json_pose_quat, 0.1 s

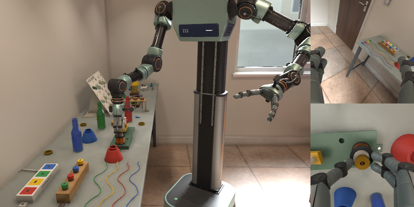R 529 -244 88, 4 2 -100, 86 51 4, 32, tips 0 -25 146, 12 24 147, -12 24 147. L 468 383 300, 88 -37 -29, -28 -91 32, 126, tips 0 75 145, 12 -74 147, -12 -74 147. Base. Camera 1412 555 577, -80 -52 -28, -54 84 -2
{"right": {"position": [0.529, -0.244, 0.088], "rotation": [0.010, 0.495, 0.869, 0.018], "gripper": 0.032, "thumb": [0.000, -0.025, 0.146], "index": [0.012, 0.024, 0.147], "middle": [-0.012, 0.024, 0.147]}, "left": {"position": [0.468, 0.383, 0.300], "rotation": [0.214, 0.804, -0.026, 0.555], "gripper": 0.126, "thumb": [0.000, 0.075, 0.145], "index": [0.012, -0.074, 0.147], "middle": [-0.012, -0.074, 0.147]}, "base": [0.000, 0.000, 0.000]}

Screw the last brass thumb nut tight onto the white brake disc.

{"right": {"position": [0.530, -0.244, 0.088], "rotation": [0.005, 0.262, 0.965, 0.019], "index": [0.012, 0.025, 0.147], "middle": [-0.012, 0.024, 0.146]}, "left": {"rotation": [0.214, 0.804, -0.026, 0.554]}}
